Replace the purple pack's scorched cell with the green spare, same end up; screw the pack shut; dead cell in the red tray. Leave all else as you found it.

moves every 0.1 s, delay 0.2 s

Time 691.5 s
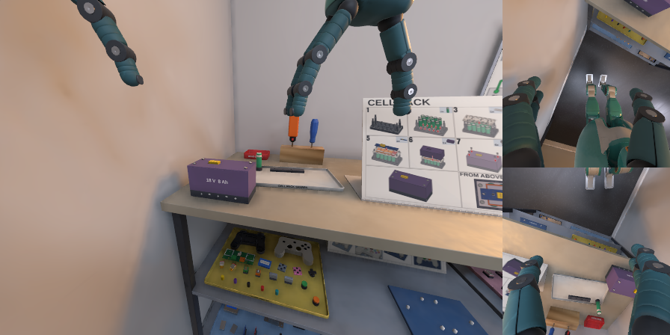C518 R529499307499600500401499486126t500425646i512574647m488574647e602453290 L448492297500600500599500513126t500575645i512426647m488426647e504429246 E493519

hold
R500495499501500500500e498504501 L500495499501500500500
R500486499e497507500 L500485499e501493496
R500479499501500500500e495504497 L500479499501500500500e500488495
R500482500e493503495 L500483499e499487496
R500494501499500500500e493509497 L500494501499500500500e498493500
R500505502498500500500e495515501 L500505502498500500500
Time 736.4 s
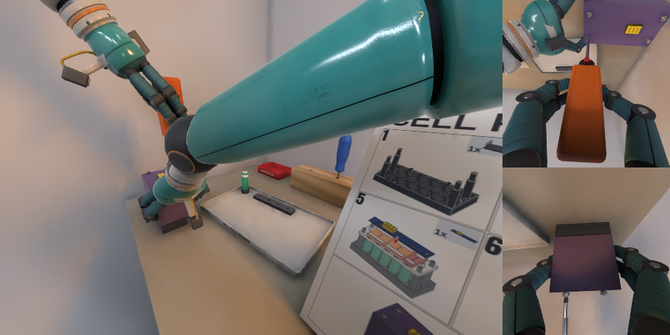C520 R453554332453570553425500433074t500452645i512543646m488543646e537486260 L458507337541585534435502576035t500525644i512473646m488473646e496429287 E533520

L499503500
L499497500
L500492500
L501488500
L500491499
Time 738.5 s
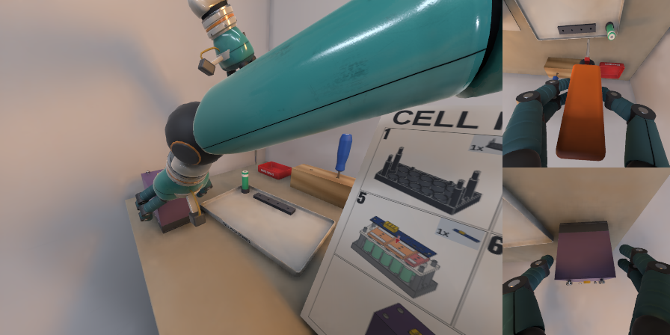C520 R456550329453571553425500433098t500442646i512557647m488557647e543482261 L502501359541585533435502576035t500525644i512473647m488473646e510438272 E533520

R528491478 L555498527e499520518
R532502479 L554500527e497525523
R531507482 L550507525
R527509484 L542514522
R520508488 L523521514
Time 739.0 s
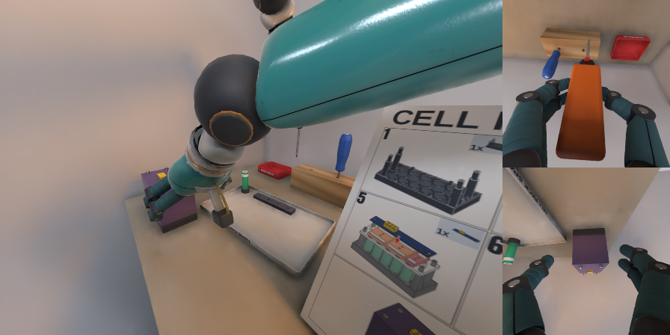C520 R469543318453570553425500433098t500442646i512557647m488557647e562477258 L533500375541586532435503576035t500525644i512473647m488473646e510448280 E533520

R515506491 L507523506
R508502495 L499514502
L498505500
hold
R499501500
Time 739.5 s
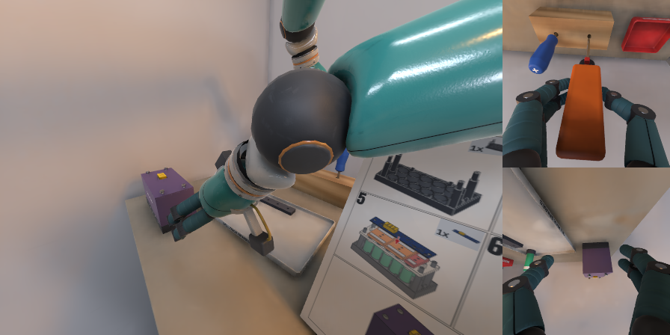C520 R479546313453571553425500433098t500442646i512557647m488557647e573479254 L545510381541585532435503576035t500525644i512473647m488473646e507456287 E533520

hold
hold
hold
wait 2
L500502501500501500500
L501507501499501500500
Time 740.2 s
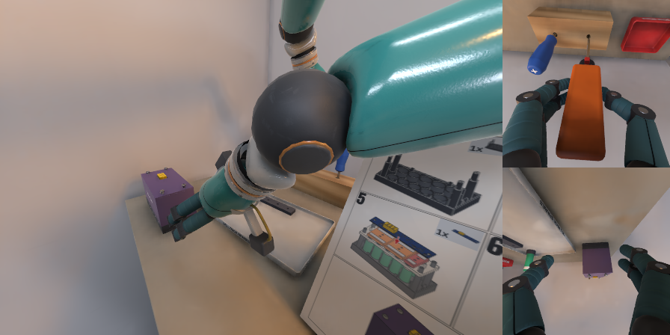C520 R479546313453571553425500433098t500442646i512557647m488557647e572479254 L545510381541585533435502576035t500525644i512473647m488473646e507456287 E533520

L501516500
L500524500
L500528499
L500528499
L500525500
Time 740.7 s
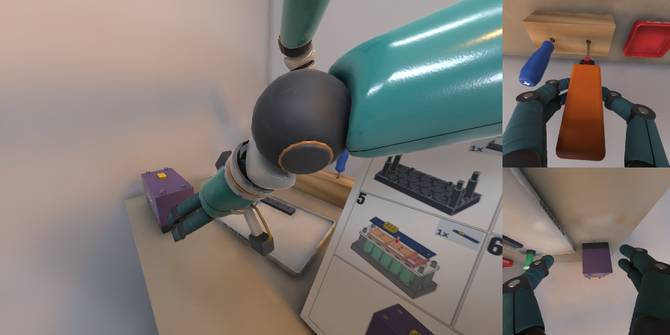C520 R479546313453571553425500433098t500442646i512557647m488557647e572480254 L545520381541585532435503576035t500525644i512473647m488473646e507461289 E533520

L500521500
L500512499
hold
hold
hold
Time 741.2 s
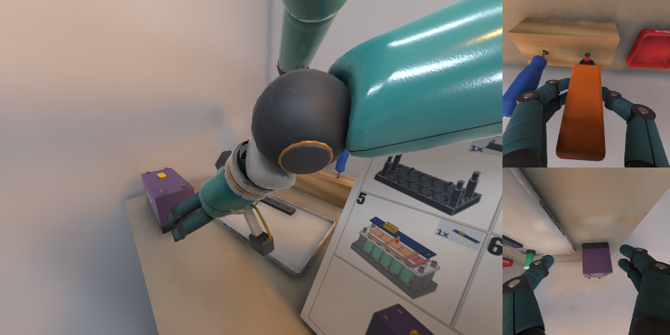C520 R479546313453571553425500433098t500442646i512557647m488557647e572479254 L545529381541585532435503576035t500525644i512473647m488473646e507466289 E533520

L500500500t500477491i500520494m500520494
Lt500492498i500507499m500507499
Lt500501500i500499500m500499500
Lt500502500i500498500m500498500
Lt500503500i500497500m500497500
Lt500503500i500496500m500496500
Lt500513500i500489500m500489500
Li500491500m500491500
L500500500
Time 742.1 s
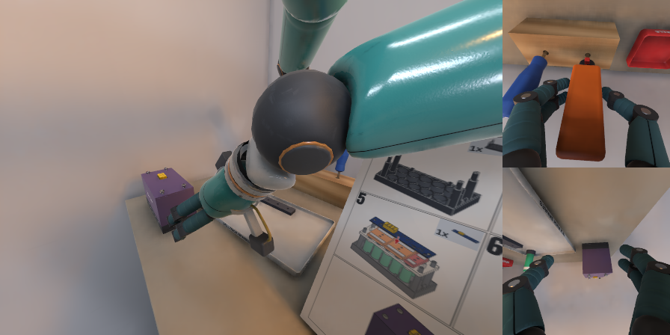C520 R479546313453571553425500433098t500442646i512557647m488557647e572480254 L545529381541585532435503576044t500530645i512468647m488468647e507466289 E533520

hold
L499498500t500501501
L495490497
L491480493
L486470488
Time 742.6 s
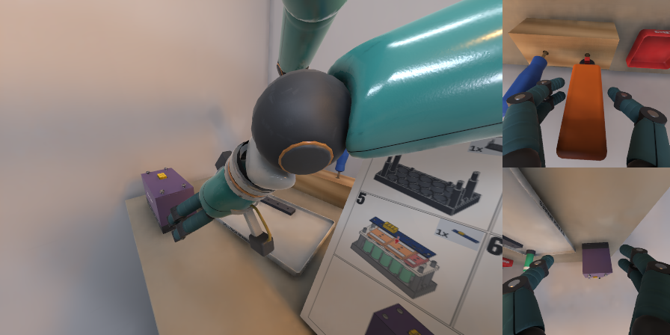C520 R479546313453571552425500433098t500442646i512557647m488557647e572480254 L544527381541585532435503576063t500541646i512461647m488461647e508465288 E533520

L480462486e507471481
L475458482
R501499500500501499500 L470457478500500500500
R508494502498502498500 L467456475
R517488504495504496500 L465459474
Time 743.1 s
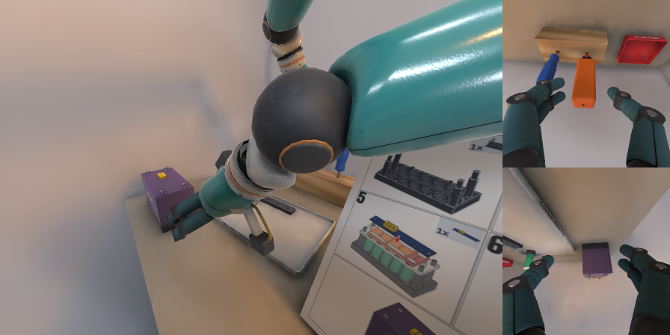C520 R479546313453571553425500433098t500442646i512557647m488557647e573479254 L534510373541585532435503576063t500541646i512460647m488461647e511453280 E533520

R527482507490509493500 L462461473
R533478509486512490500 L461463472
R536476510482515488500 L459467470e496474480
R537475510478517488500 L456472468e495475480
R535475510477517489500 L454480467e495480484
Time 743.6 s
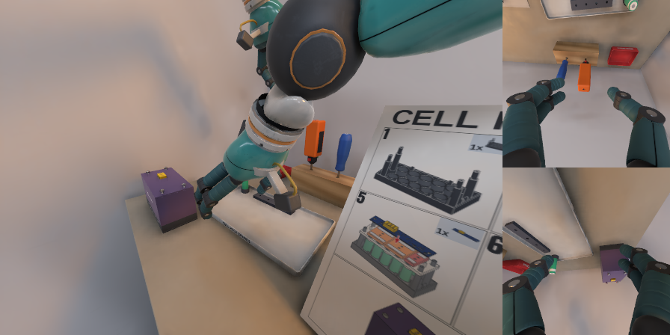C520 R493538316470584546416500445098t500442646i512557647m488557647e572465255 L515488358542585532435503576063t500541646i512460647m488461647e512439267 E533520

R535476510476516491500 L453487466500500500500e495484487
R536477509477515493500 L454494467e494485490
R535477509480514494500 L458498469e493485492
R530481508486510496500 L466499475
R522487505491506498500 L475500482
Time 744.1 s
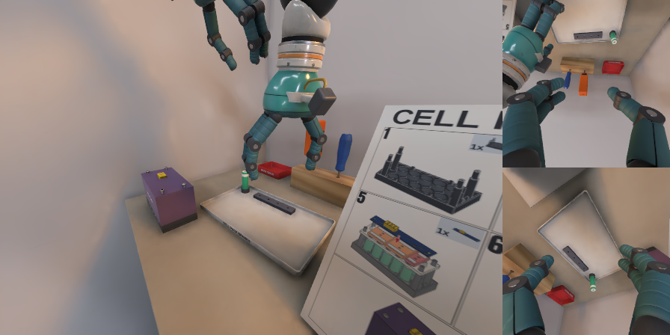C520 R515524322498600508403500476098t500442646i512557647m488557647e561454257 L489480338542585533435503576063t500541646i512460647m488461647e509427257 E533520

R512495503495503499500 L487501491
R504498502 L496500498
hold
hold
B500501501
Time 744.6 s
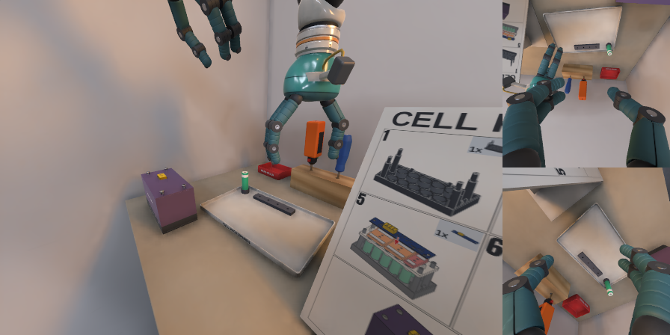C520 R521521324500600499402499481098t500442646i512557647m488557647e557455258 L482481332542585532435503576063t500541646i512460647m488461647e508425257 E533520

B501502508
B504505520
B507510535
B509514548
B510516558
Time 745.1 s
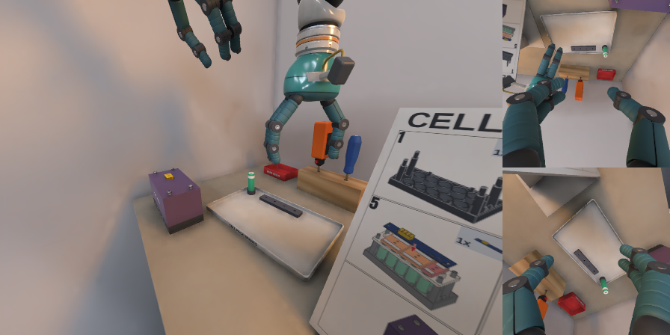C519 R521521324500600500402500481098t500442646i512557647m488557647e557455259 L482480332541585532435503576063t500541646i512460647m488461647e507425258 E533520

B511518566
B512520571
B513521573
B512520572
B511519567
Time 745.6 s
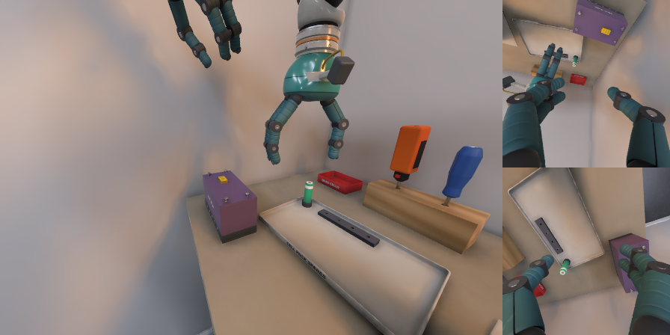C520 R521521324500600500402500481098t500442646i512557647m488557647e557455258 L482481333542585532435503576063t500541646i512460647m488461647e508425257 E533520

B510517559
B509513548
B507510536
B504506523
hold
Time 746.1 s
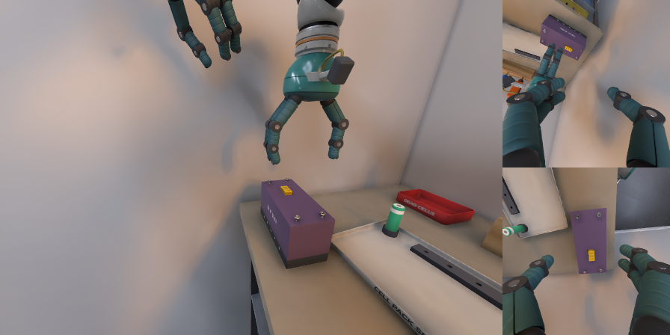C520 R521521324500600500402500481098t500442646i512557647m488557647e557455258 L482481333542585532435503576063t500541646i512460647m488461647e508425257 E533520

hold
hold
hold
hold
hold
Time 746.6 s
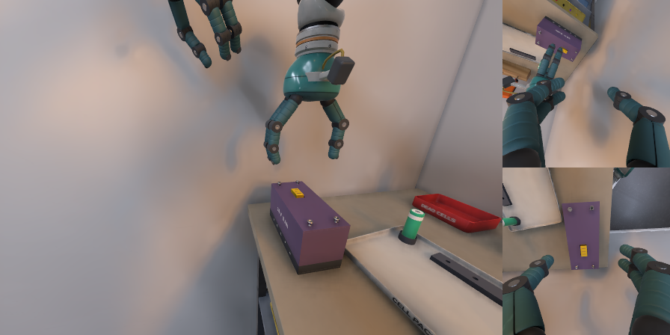C520 R521521324500600500402500481098t500442646i512557647m488557647e557455258 L482481333542585532435503576063t500541646i512460647m488461647e508425257 E533520

hold
hold
hold
R500501500
R501508501
R502516501
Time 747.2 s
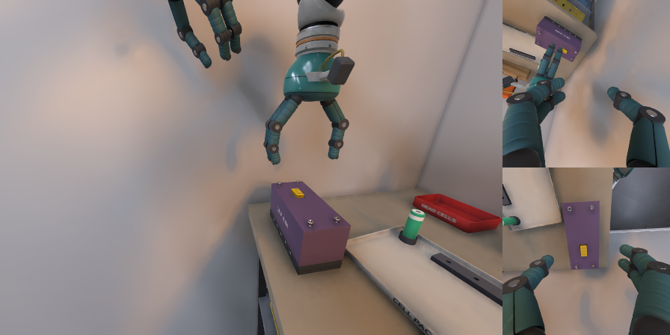C520 R521521324500600500402500481098t500442646i512557647m488557647e557455258 L482481333542585532435503576063t500541646i512460647m488461647e508425257 E533520

R502523501500501500500
R503526501
R502525501
R501520500
R500511500
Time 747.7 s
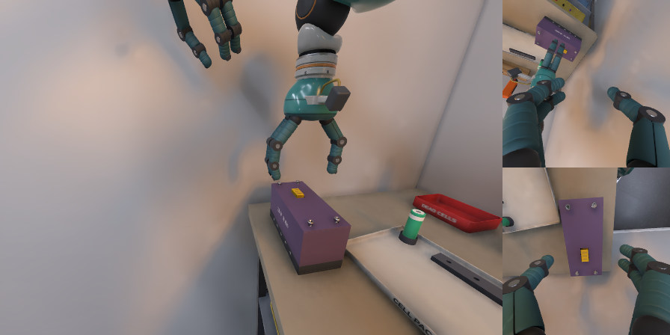C520 R523532324500600500402500482098t500442646i512557647m488557647e558462259 L482481333541585532435503576063t500541646i512460647m488461647e508425257 E533520

hold
hold
hold
R500509499
R501519498500499500500e500507500
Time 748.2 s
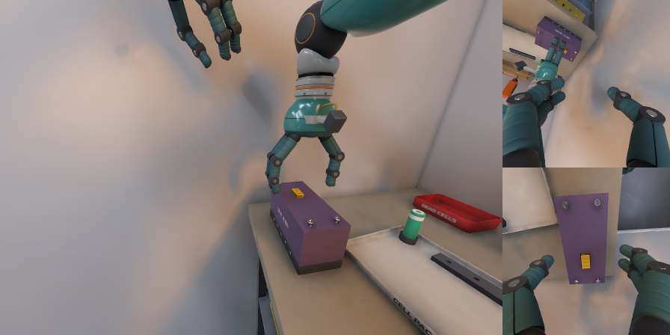C520 R522536324500600500402500482098t500442646i512557647m488557647e558464259 L482481333542585532435503576063t500541646i512460647m488461647e508425257 E533520

R501525498
R500524500
R500524500
R500520500
R500512500
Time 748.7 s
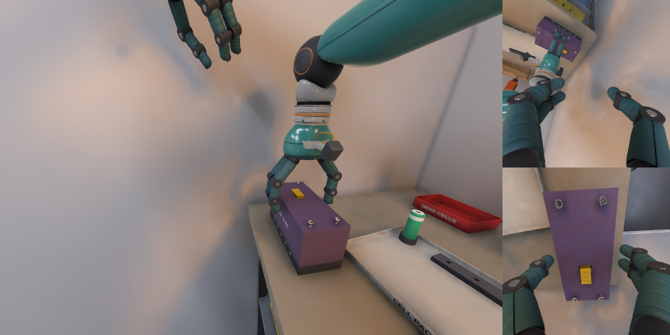C520 R523548324500600500402500481098t500442646i512557647m488557647e557470259 L482481333541585532435503576063t500541646i512460647m488461647e508425257 E533520

hold
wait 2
Rt500506500i500496500m500496500
Rt500513500i500489500m500488500
Ri500488500
Rt500508500i500489500m500489500
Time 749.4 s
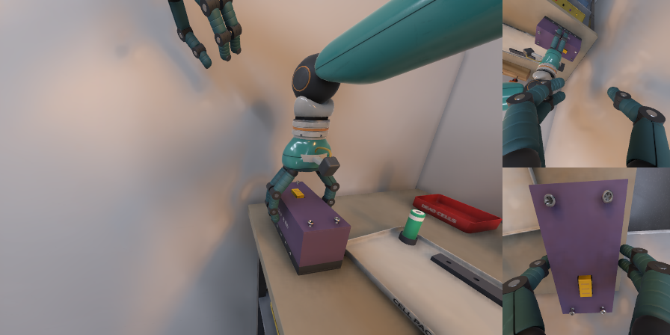C520 R523551324500600500402500481093t500445646i512555647m488555647e557472260 L482481333542585532435503576063t500541646i512460647m488461647e508425257 E533520

R500500500t500493500i500495500m500495500
Rt500497500i500498500m500498500
Rt500508500i500493500m500493500
Rt500520499i500485499m500485499
Rt500521498i500484498m500483498
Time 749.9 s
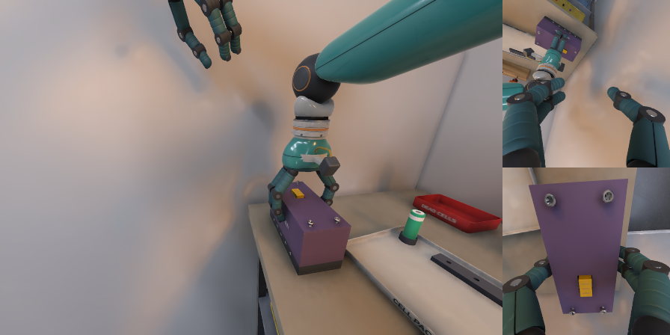C520 R523551324500600500402500481080t500447646i512545647m488545647e557472259 L482481333542585532435503576063t500541646i512460647m488461647e508425257 E533520

Rt500523497i500479497m500479497
R500499500t500524497m500479497
R500494500
R500487500
R500484500
R500485500
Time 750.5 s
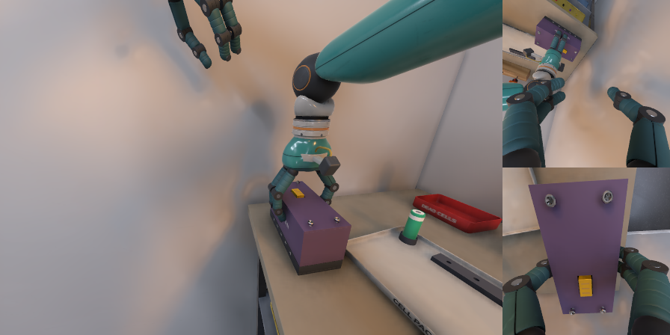C520 R523549324500600500402500481074t500452645i512543647m488543647e557471259 L482481333542585532435503576063t500541646i512460647m488461647e508425257 E533520

R500491500
hold
hold
hold
R500491500
R500482500e500487500
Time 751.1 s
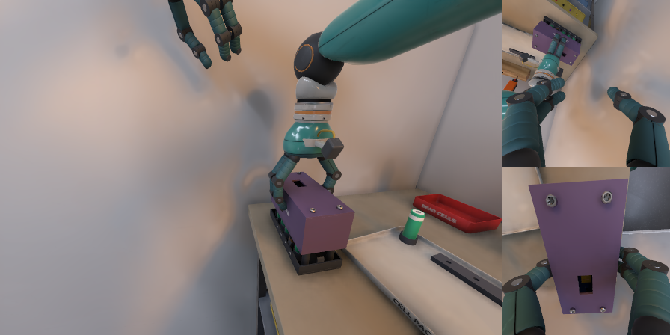C520 R523544324500600500402500481074t500452645i512543647m488543647e558469259 L482481333542585532435503576063t500541646i512460647m488461647e508425257 E533520

R500473500e501481499
R500467498e503479498
R500463493e509476495
R501463485e516473492
R503474470e528475486
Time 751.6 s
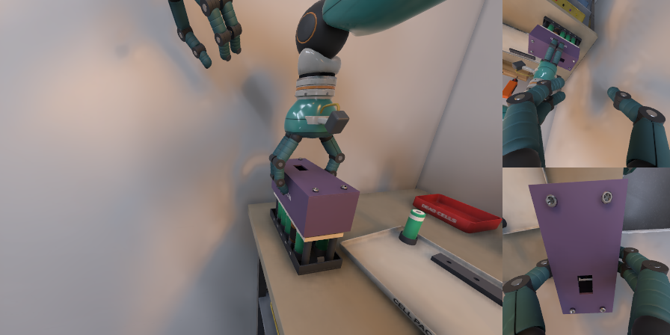C520 R523534323500600500402500481074t500452645i512543647m488543647e559462259 L482481333541585532435503576063t500541646i512460647m488461647e508425257 E533520

R505487457e536478481
R506495451e536481479
R505500449
R505501450
R505502451
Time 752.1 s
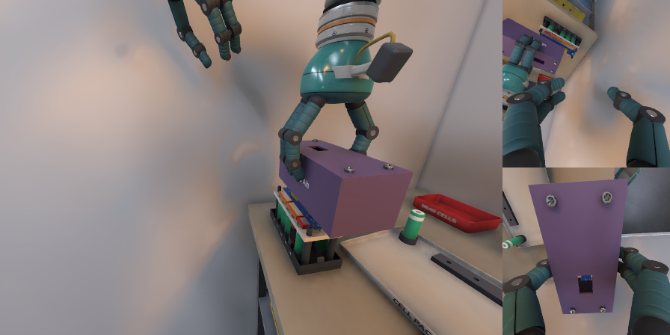C520 R525522306500600500402500481074t500452645i512543647m488543647e574449251 L482481333542585532435503576063t500541646i512460647m488461647e508425257 E533520

R505507452e521491481
R504514454499500499500
R503525464
R502537476499501500500
R502541489
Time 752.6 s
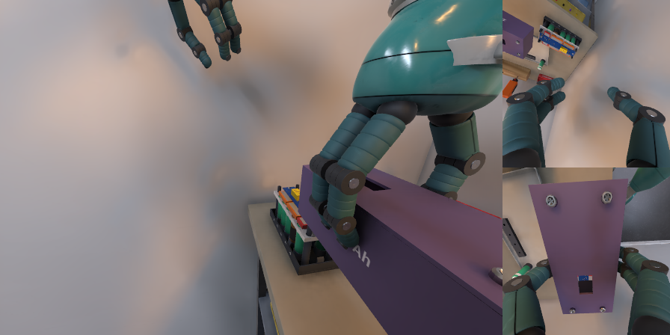C520 R527525280500600501402500481074t500452645i512543647m488543647e587443240 L482481333542585532435503576063t500541646i512460647m488461647e508425257 E533520

R501540497
R500534500e497519509
R500527500e496514507
R500521500
R500517500
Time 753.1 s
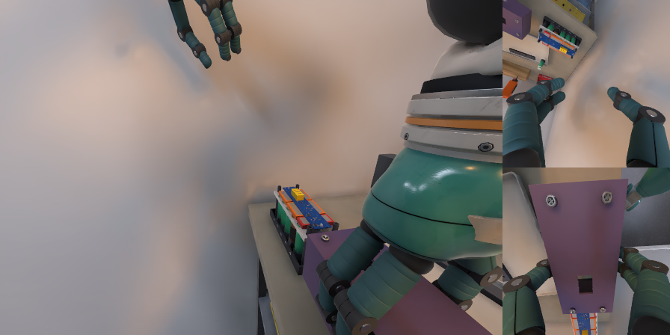C520 R528547273500600499402500482074t500452645i512543647m488543647e589456243 L482481333541585532435503576063t500541646i512460647m488461647e508425257 E533520

R500515500
R500513500
R500507500
R500502500
Rt500523498m500480498
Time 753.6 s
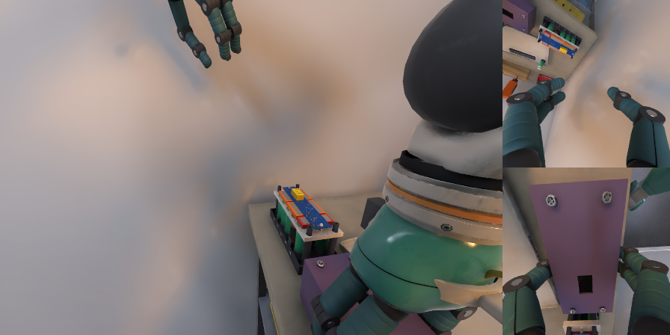C520 R528555273500600500402500482074t500451645i512543647m488543647e588461245 L482481333541585532435503576063t500541646i512460647m488461647e508425257 E533520

hold
R500501500t500517499i500485499m500485499 Lt500496500i500504500m500504500
Rt500506500i500495500m500495500 Lt500488500i500512500m500512500
R500500500t500499500i500501500m500501500 Lt500488500m500512500
R500499500t500498500i500502500m500502500 Lt500488500i500513500m500512500
Rt500497500i500503500m500503500 Lt500488500i500512500m500512500
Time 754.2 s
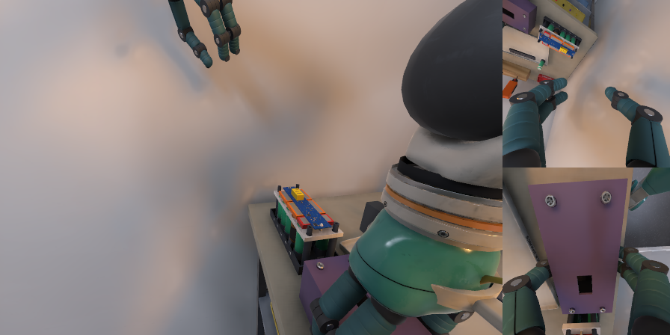C520 R528555273500600500402499482076t500450645i512543647m488543647e588461245 L482481333541585532435503576046t500532646i512469647m488469647e508425257 E533520

R500499500t500496500i500504500m500504500 Lt500491497i500507498m500507498
R500497500t500493500i500509500m500510500 Lt500497500i500503500m500503500
R500489500t500497500m500508500 Lt500494499i500505499m500504499
R500480500 Lt500485495i500512497m500512497
R499468504 Lt500498499i500503499m500502499
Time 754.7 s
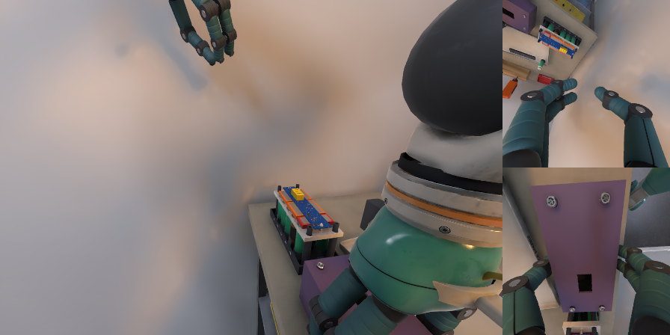C520 R528554273500600500402500482089t500444645i512550647m488551647e588460245 L482481333542585532435503576026t500521645i512479646m488479646e508425257 E533520

R498460511e498475496 Lt500504502i500498501m500499501
R497464529e490481503 Lt500508503i500495502
R496474547e482494512
R494482556e476503517
R494486558500499500500e472507520
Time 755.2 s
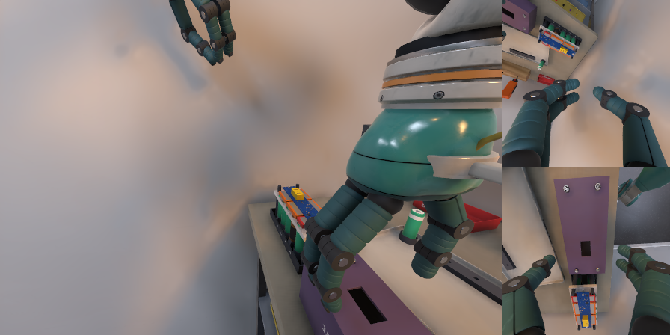C520 R527536285500600500402500482092t500445645i512554647m488554647e585451245 L482481333541585532435503576021t500520645i512482647m488481646e508425257 E533520

R494488558e468509520
R494490557e463512521
R495495554501500500500e460515519
R495504548e459520518
R497514531e471520512
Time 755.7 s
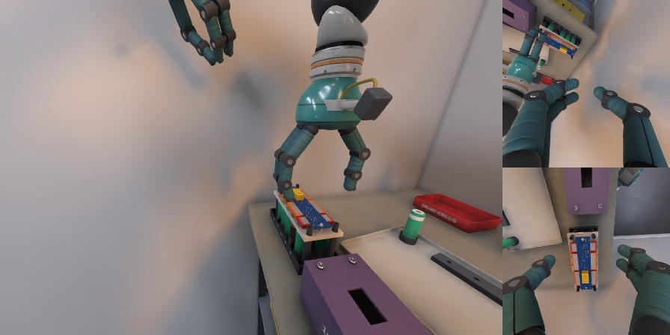C520 R524530313500600499402500481092t500445645i512554647m488554647e570455254 L482481333541585532435503576022t500520645i512481647m488481647e508425257 E533520

R500521512e489516505
R502515503e499508501
R501506500501500500500e501502500
hold
hold
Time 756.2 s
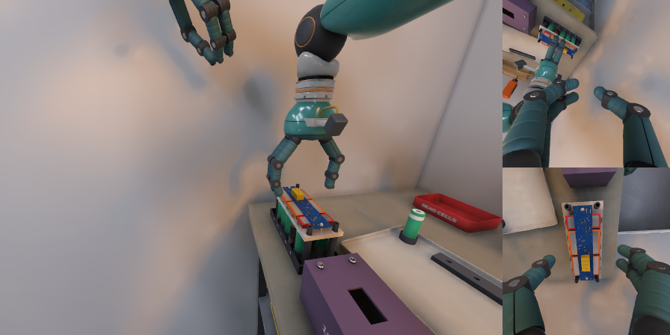C520 R523537324500600499402500481092t500445645i512554647m488554647e558464259 L482481333541585532435503576022t500520645i512481647m488481647e508425257 E533520

hold
hold
hold
L501500500
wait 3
R500512500t500505500i500499500m500499500
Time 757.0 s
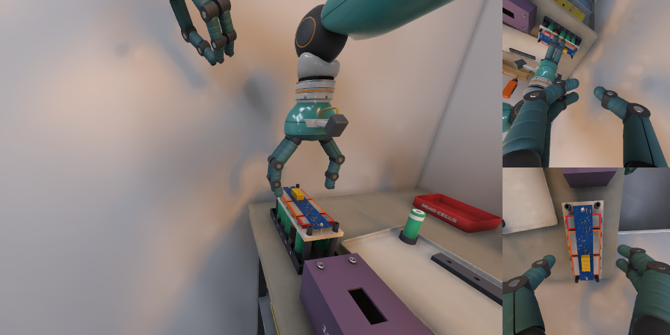C520 R523537324500600500402500481092t500445645i512554647m488554647e558463259 L482481333542585532435503576022t500520645i512481647m488481647e508425257 E533520

R500524500t500510500i500495500m500495500
R500529500t500503500i500497500m500497500
R500524500t500505500i500496500m500496500
R500515500t500512499i500490500m500490500
Rt500499500i500497500m500497500
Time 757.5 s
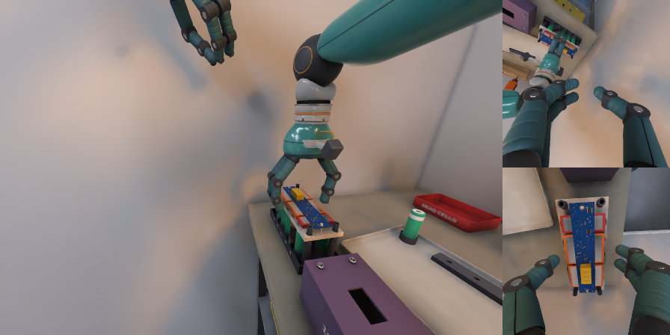C520 R523546324500600500402500481083t500451646i512551647m488551647e558469260 L482481333541585532435503576022t500520645i512481647m488481647e508425257 E533520

Rt500495500i500502500m500502500
Rt500491500
Rt500501500i500495500m500495500
Rt500512500i500488500m500488500
R500500500t500513500
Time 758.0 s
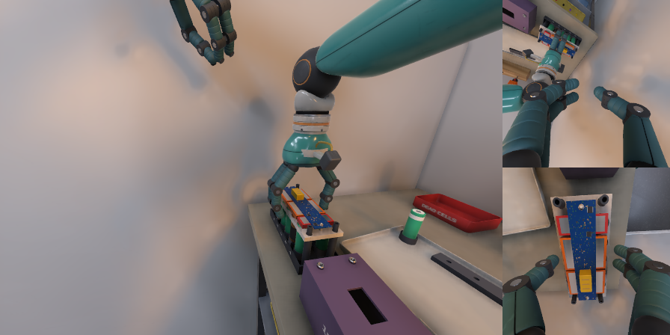C520 R523549324500600500402500481081t500450645i512548647m488548647e557471260 L482481333542585532435503576022t500520645i512481647m488481647e508425257 E533520

Rt500503500i500499500m500499500
Rt500509499i500495499m500495499
Rt500518497i500488498m500488498
Rt500523496i500484498m500484498
Rt500521496
Rt500524495i500481497m500481497
hold
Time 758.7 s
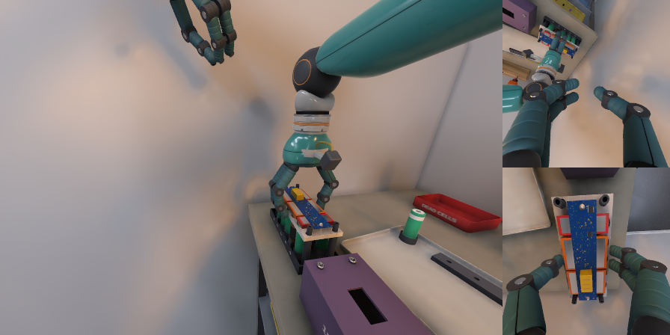C520 R523549324500600500402500481062t500460645i512539646m488539646e557471260 L482481333542585532435503576022t500520645i512481647m488481647e508425257 E533520

hold
Le504507502
Le510521508
Le514531512
L501501500e513534514
Le510533515
Le508532515
